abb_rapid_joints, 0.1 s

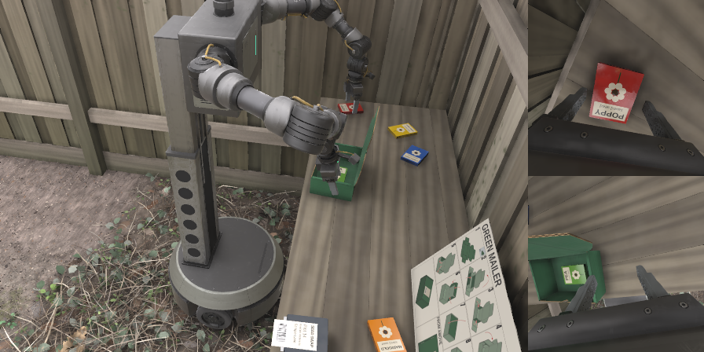R joints 96 39 -122 124 -48 -24 -12, 466 -209 962, 26 20 -94, 0 -98 -21, 70. L joints 80 52 -123 75 -49 4 -45, 493 510 830, 0 0 -100, 34 -94 0, 99. Torso joints 840. Base. Camera 454 -1369 1948, -15 75 -65, 98 20 1
T_ROB_R: MoveAbsJ [95.6,38.8,-122.1,123.8,-48.3,-24.4,-12.0], vmax, fine, tool0;
T_ROB_R: g_MoveTo 70.2;
T_ROB_L: MoveAbsJ [80.0,52.5,-122.7,74.7,-49.2,4.1,-44.6], vmax, fine, tool0;
T_ROB_L: g_MoveTo 98.7;
Set_torso [840.5];
Set_base [0.0,0.0,0.0];

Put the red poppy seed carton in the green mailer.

T_ROB_R: MoveAbsJ [95.6,38.9,-122.1,123.8,-48.2,-24.4,-12.0], vmax, fine, tool0;
T_ROB_L: MoveAbsJ [78.0,51.3,-122.7,72.5,-47.6,4.5,-45.5], vmax, fine, tool0;
T_ROB_L: g_MoveTo 95.7;
Set_base [-0.1,0.0,0.0];
